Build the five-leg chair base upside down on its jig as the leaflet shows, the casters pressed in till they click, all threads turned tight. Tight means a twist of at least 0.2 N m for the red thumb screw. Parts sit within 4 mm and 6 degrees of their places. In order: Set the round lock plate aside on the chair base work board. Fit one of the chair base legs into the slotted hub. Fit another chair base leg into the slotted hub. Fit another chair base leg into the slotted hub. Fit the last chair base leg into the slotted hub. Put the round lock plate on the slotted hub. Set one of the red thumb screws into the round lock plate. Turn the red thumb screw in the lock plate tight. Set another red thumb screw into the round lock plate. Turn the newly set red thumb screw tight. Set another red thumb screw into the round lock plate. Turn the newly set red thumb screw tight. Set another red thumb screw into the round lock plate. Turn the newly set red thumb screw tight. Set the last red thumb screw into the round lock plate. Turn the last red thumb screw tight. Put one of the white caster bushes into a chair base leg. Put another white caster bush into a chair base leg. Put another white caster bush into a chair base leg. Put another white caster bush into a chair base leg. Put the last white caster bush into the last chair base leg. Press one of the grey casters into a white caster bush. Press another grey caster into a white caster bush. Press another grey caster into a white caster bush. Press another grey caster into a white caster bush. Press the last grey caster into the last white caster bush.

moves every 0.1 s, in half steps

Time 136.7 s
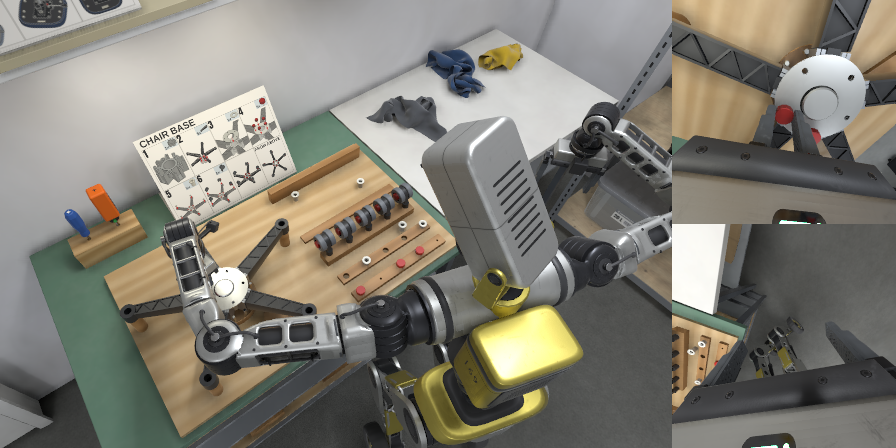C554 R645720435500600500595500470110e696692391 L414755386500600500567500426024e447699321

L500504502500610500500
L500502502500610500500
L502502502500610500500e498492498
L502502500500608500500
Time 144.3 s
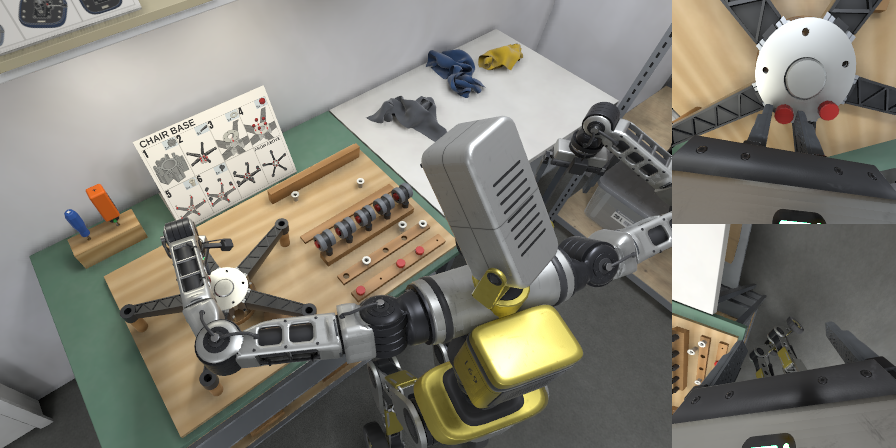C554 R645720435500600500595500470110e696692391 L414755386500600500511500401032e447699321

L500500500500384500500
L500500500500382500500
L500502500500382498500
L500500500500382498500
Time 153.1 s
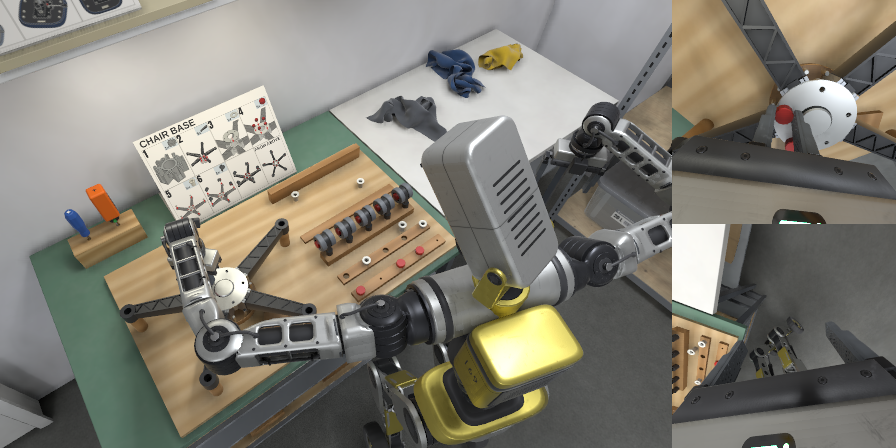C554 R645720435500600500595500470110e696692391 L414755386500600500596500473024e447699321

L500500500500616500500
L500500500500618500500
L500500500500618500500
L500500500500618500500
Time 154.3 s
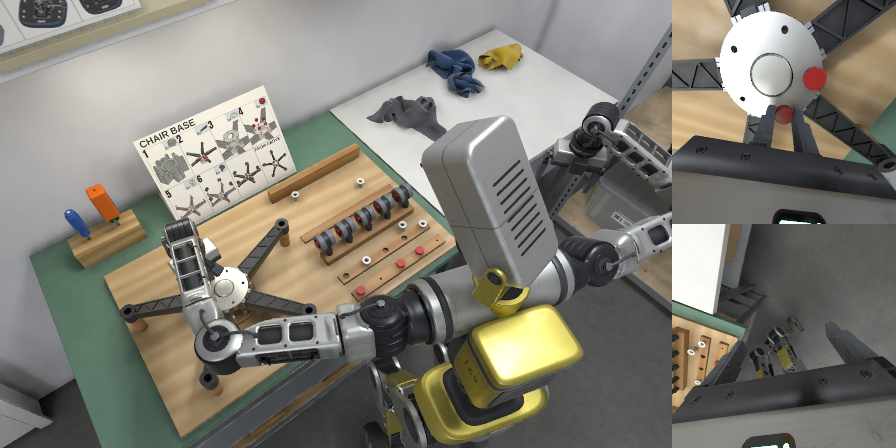C554 R645720435500600500595500470110e696692391 L414755386500600500424500435024e447699321

hold
L500500500500500500510
L500500500500500500508
hold
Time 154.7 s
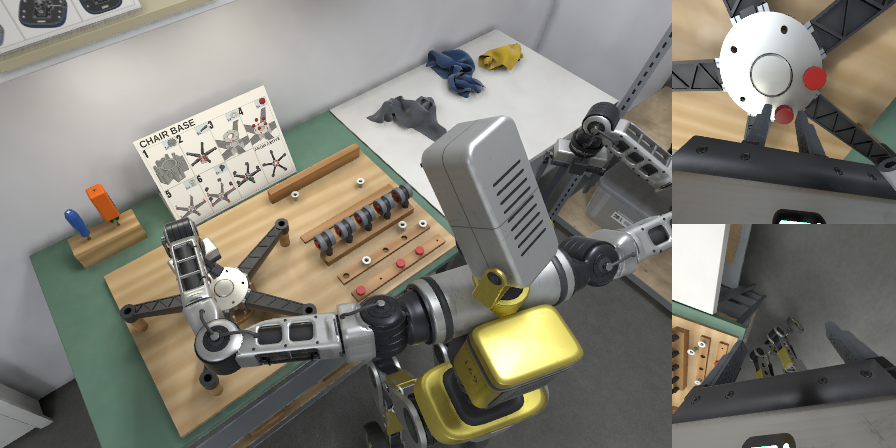C554 R645720435500600500595500470110e696692391 L414755386500600500424500435032e447699321

hold
L500500500500494500500
L500500500500470500500
L500500500500440500500
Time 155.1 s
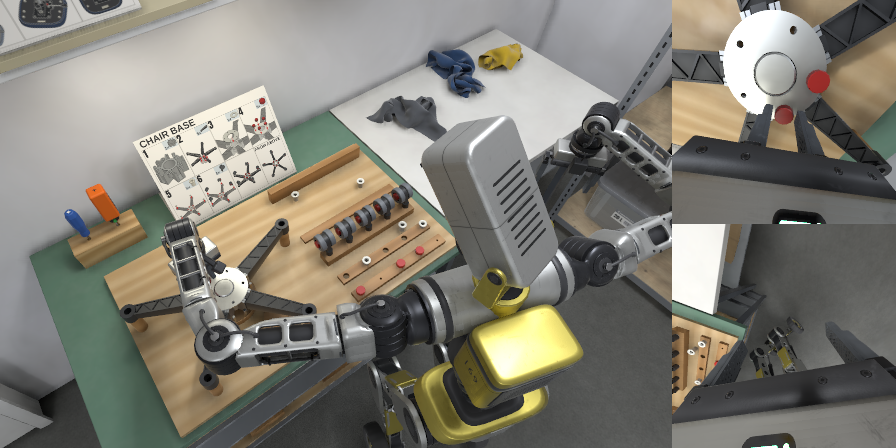C554 R645720435500600500595500470110e696692391 L414755386500600500435500424032e447699321

L500500500500412500500
L500500500500394500500
L500500500500384500500
L500500500500382500500
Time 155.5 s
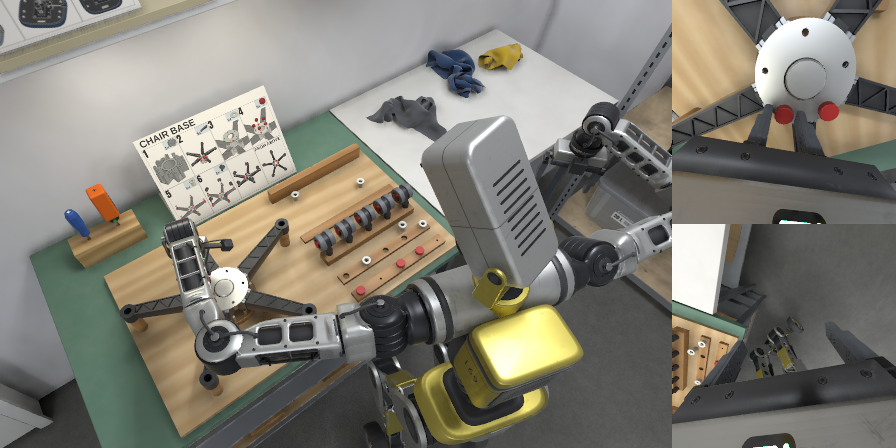C554 R645720435500600500595500470110e696692391 L414755386500600500511500401032e447699321

L500500500500384500500
L500500500500384500500
L500500500500382500500
L500500500500382500500
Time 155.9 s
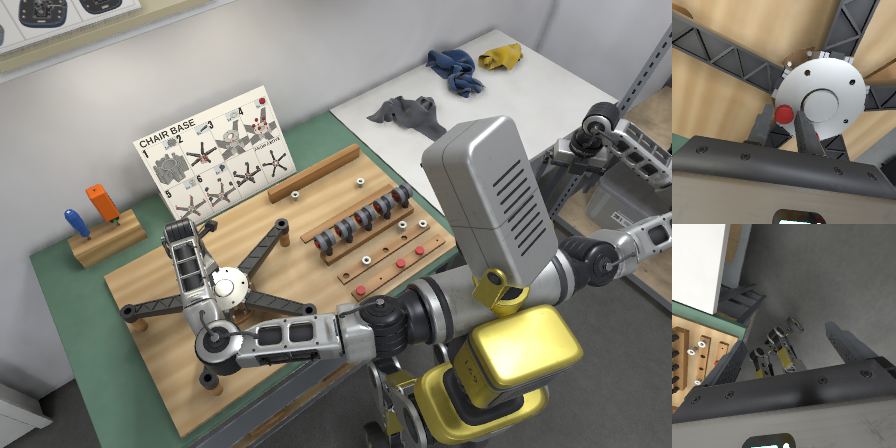C554 R645720435500600500595500470110e696692391 L414755386500600500585500447032e447699321

L500502500500384500500e498494498
L500500500500384500500
L500498500500382500500
L500500500500382498500
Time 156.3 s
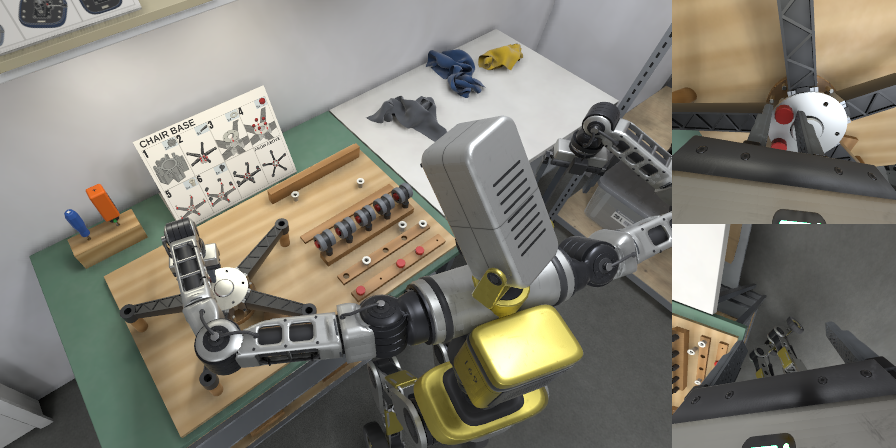C554 R645720435500600500595500470110e696692391 L414755386500600500595500532032e447699321

L500500500500382500500
L500500500500382500500
L500500500500384500500
L500500500500384500500
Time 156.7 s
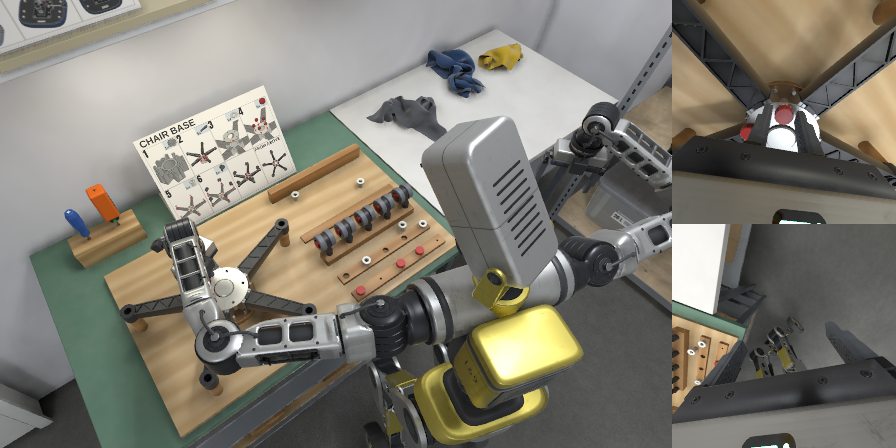C554 R645720435500600500595500470110e696692391 L414755386500600500534500594032e447699321

L500500500500382500500
L500500500500388500500
L500500500502414500500
L500500500502442500468
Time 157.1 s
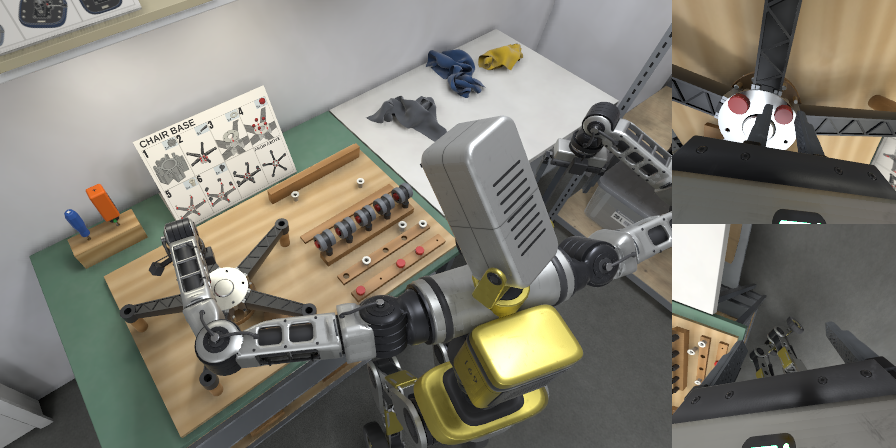C554 R645720435500600500595500470110e696692391 L414755386500600500462500592032e447699321

L500500500500470500500
hold
hold
L500500500500506500500
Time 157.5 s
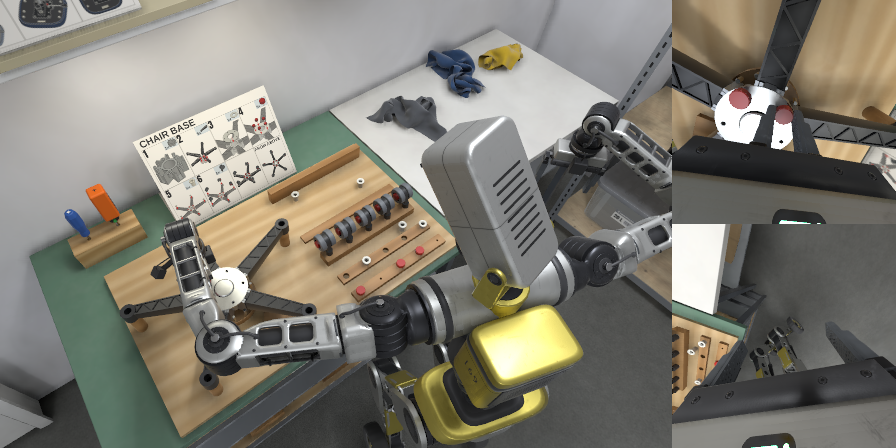C554 R645720435500600500595500470110e696692391 L414755386500600500455500589024e447699321

L500500500500530500500
L500500500500560500500e498494500
L500500500500588500500
L500500500500608500500
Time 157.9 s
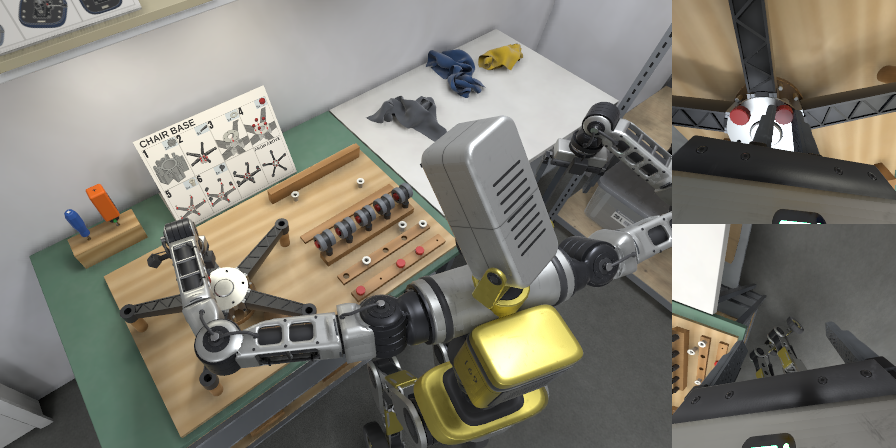C554 R645720435500600500595500470110e696692391 L414755386500600500506500600023e447699321

L500502500500616500500
L500502500500616500500
L500502500500616500500
L500502500500618500500
